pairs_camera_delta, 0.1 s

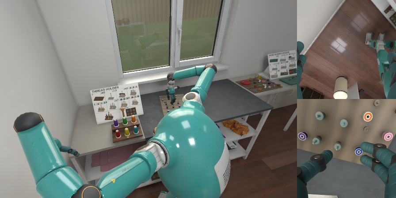R 201 11 1367, 5 83 56, 40 50 -77, 43, tips 0 -31 145, 12 30 147, -12 30 146. L -352 270 591, 6 83 56, 60 -48 65, 126, tips 0 75 145, 12 -74 147, -12 -74 147. Base. Camera 892, -6 -83 -56

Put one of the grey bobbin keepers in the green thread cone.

R: position x=+27 y=+10 z=+30 rotation rx=-0.1 ry=+2.3 rz=+1.0 grip=+1 thumb thumb_x=+0 thumb_y=+0 thumb_z=+0 index index_x=+0 index_y=+0 index_z=+0 middle middle_x=+0 middle_y=+0 middle_z=+0 | L: position x=+0 y=+0 z=+0 rotation rx=-0.1 ry=+0.0 rz=+0.0 | base forward=+0 left=+0 turn_left=+0.0
